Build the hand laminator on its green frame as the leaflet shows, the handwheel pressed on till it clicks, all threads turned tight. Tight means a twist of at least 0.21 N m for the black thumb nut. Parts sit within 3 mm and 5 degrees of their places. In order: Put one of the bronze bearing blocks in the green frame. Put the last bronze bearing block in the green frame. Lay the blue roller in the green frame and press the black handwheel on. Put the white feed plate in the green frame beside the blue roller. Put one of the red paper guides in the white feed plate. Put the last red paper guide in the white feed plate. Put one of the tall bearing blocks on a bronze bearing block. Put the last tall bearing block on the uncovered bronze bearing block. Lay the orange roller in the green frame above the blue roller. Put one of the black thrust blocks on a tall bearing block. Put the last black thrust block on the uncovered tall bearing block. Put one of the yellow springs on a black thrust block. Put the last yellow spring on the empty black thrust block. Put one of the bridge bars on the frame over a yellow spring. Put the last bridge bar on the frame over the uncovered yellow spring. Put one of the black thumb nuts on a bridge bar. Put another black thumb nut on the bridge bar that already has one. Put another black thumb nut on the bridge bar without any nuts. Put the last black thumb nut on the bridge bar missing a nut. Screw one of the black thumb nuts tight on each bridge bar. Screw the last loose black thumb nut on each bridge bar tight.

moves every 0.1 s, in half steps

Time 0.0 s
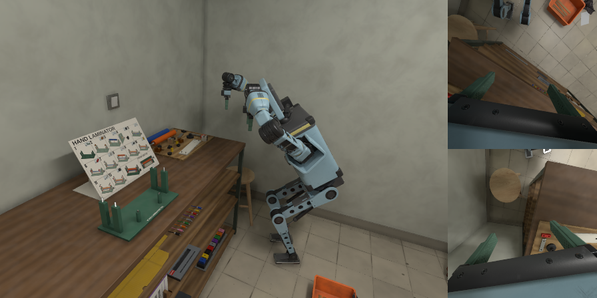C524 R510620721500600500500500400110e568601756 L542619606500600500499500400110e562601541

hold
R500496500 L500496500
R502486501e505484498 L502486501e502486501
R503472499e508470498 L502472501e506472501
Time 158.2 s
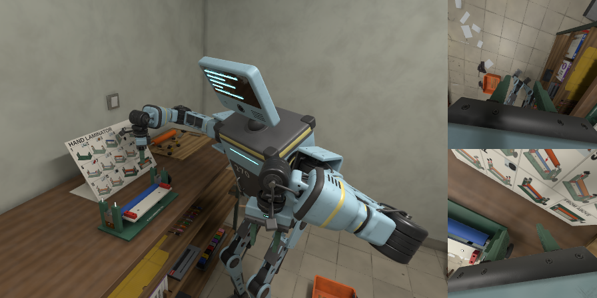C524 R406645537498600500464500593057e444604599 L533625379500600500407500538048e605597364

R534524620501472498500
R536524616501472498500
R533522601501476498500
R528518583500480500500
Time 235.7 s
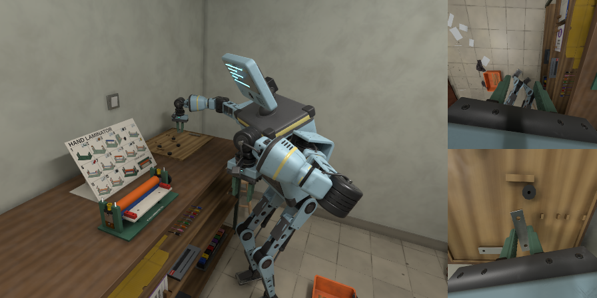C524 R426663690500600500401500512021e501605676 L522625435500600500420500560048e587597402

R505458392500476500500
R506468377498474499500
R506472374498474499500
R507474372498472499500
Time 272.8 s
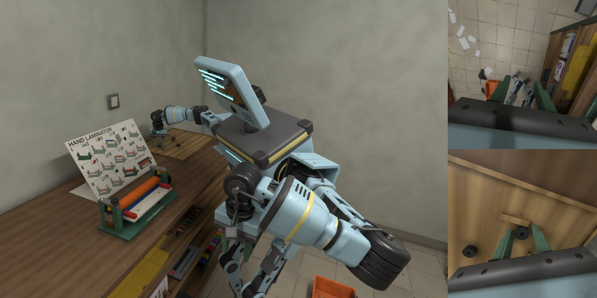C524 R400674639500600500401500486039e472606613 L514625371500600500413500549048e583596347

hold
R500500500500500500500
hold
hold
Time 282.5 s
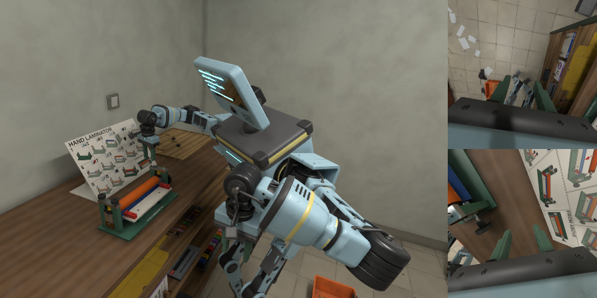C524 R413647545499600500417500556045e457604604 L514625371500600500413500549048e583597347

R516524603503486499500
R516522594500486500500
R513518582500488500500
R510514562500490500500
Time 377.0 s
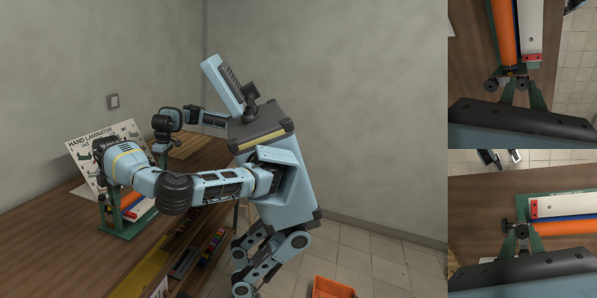C524 R438640509499600501467500406026e460597581 L409640440500600500570500429026e472596394

R500500500500610500500 L500500500500600500500
R500500500498608499500 L500500500500602500500e500498500
R498500499498608499500 L500500500500602500500
R498500499500608500500 L500500500500600500500
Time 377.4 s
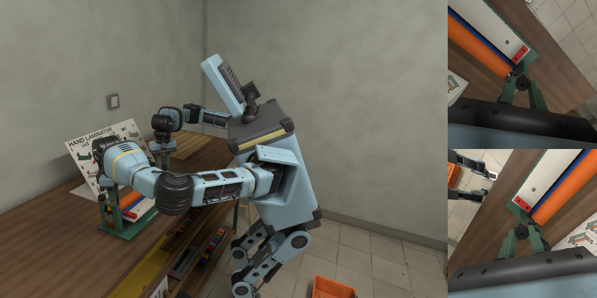C524 R438640509500600501409500459026e460596581 L409640440500600500503500400026e472596394

R498500499499608502500 L500500500500600500500
R498500499499608502500e502486501 L500500500500602500500e500498500
R498500499499610502500 L500500500500602500500
R496500498499610502500 L500500500500600500500
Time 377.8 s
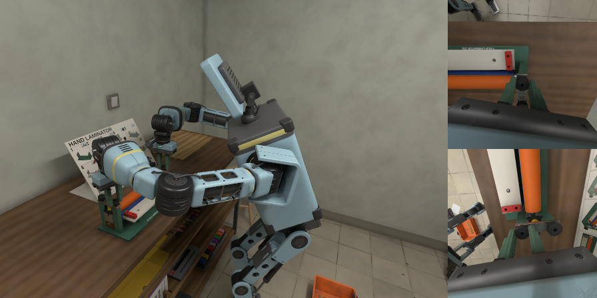C524 R438640509500600501407499538026e460594582 L409641440500600500434500425026e472596394

R496500498499608502500 L500500500500600500500
R496500498499608502500 L500500500500602500500e500498500
R496500498499608502500 L500500500500602500500
R496500498499606502500 L500500500500598500500
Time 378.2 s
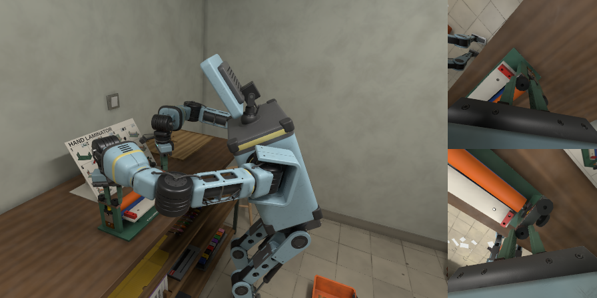C524 R438640509500600501462499593026e460592581 L409641440500600500401500490026e472597395

R496500500499586502500e503484499 L500500500500580500500
R496500500499566502500 L500500500500560500500
R496500500499556502500 L500500500500552500500
R496500500499552502500 L500500500500552500500
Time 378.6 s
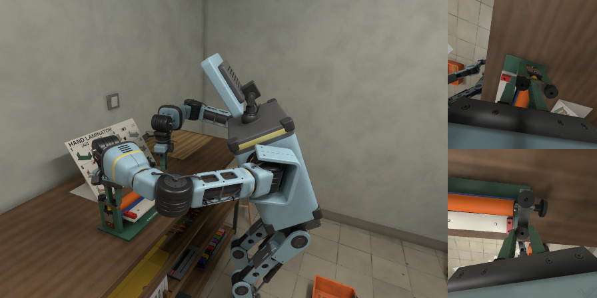C524 R438640509500600501511499599026e461590581 L409641440500600500406500535026e471598395

R496500500499552502500 L500500500500552500500
R496500500499552502500 L502500501500550500500
R496500500499552502500 L502500501500550500500e501494498
R496500500499552502500 L502500501500552500500
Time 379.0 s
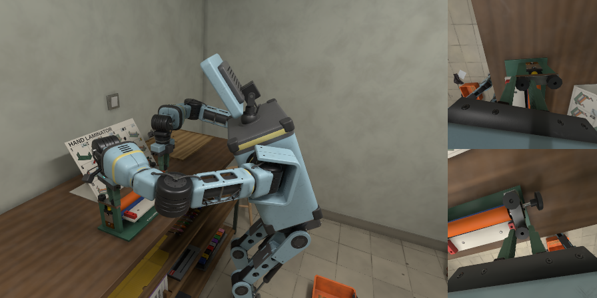C524 R438640508500600501547499588026e461589581 L409641440500600500426500567026e471598395

R496500500499552502500 L502500501500552500500
R496500500499548502500 L502500501500548500500
R496500500499532502500 L502500501500532500500
hold
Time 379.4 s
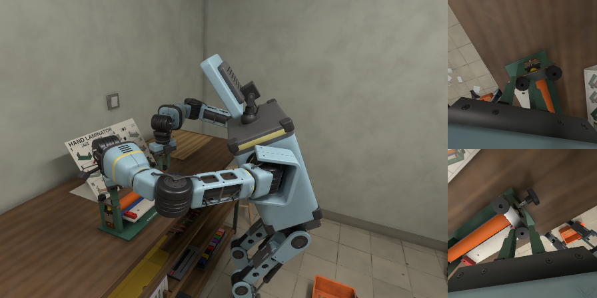C524 R438640508500600501569499572026e461589581 L409641440500600500447500585026e471598395

hold
R500500500500500500500
hold
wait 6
R500500500500500500511 L502500501500500500510
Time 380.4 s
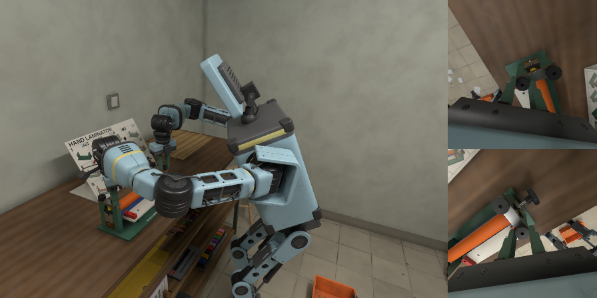C524 R438640508500600501569499572026e461589581 L409641440500600500448500585026e472598395

hold
hold
hold
hold
hold
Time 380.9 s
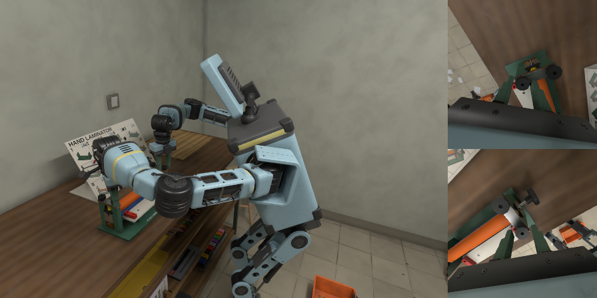C524 R438640508500600501569499572037e461589581 L409641440500600500448500585036e472598394

R499486502501502503500 L500488500
R499472502501502503533 L501474498500500500534
R509456505 L512456495
R525448509 L527446492
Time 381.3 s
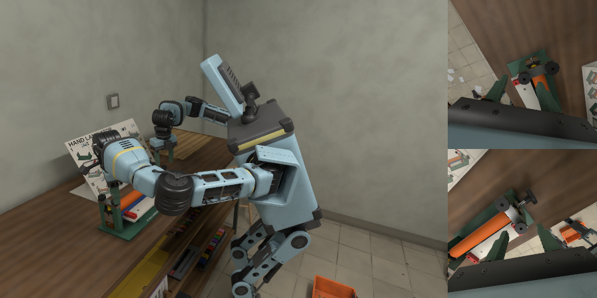C524 R439633509499600501570500572065e462586582 L411634439500600500448500585066e472596394

R543440516 L543438487
R557440521 L557438483e532464465
R557450521 L558448481e538460462
R551462518e510482512 L550460483e535470469
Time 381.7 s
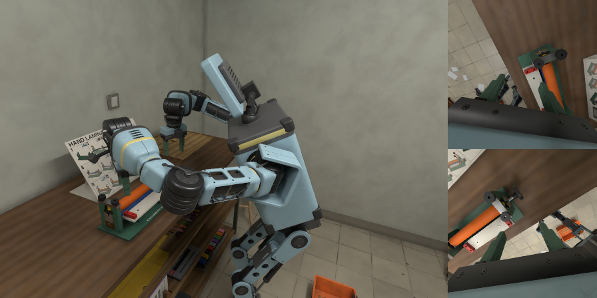C524 R451621513499600501570500572070e465579587 L422622435499600500448500585070e478589387

R538474513e509486516 L536474487e524482481
R524486510e510488512 L525486491e516488483
R512490504 L514488496e512492490
Le504496497
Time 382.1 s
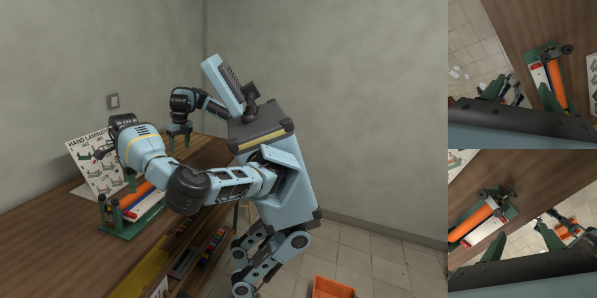C524 R456618515499600501570500572070e467576589 L427618434499600500448500585070e482586383

hold
hold
hold
hold
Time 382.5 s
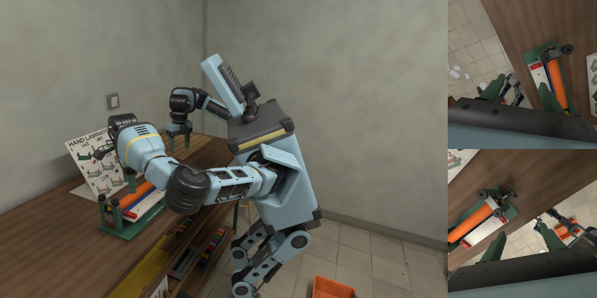C524 R456619515499600501570500572070e467576589 L427619434500600500448500585070e482586384

hold
hold
hold
hold
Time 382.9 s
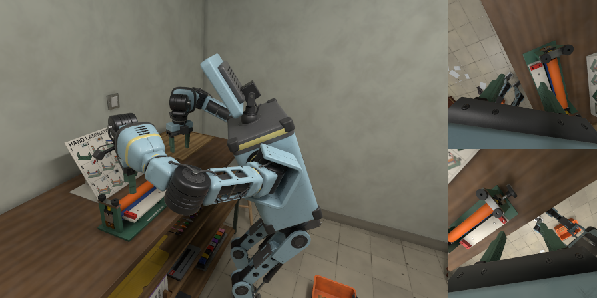C524 R456619515499600501570500572070e467576589 L427619434500600500448500585070e482586384

hold
hold
hold
hold
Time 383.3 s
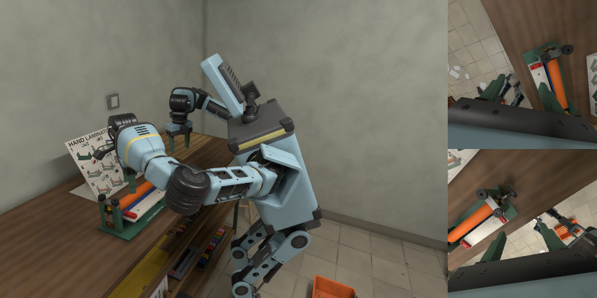C524 R456619515499600501570500572070e467576589 L427619434500600500448500585070e482586384

done
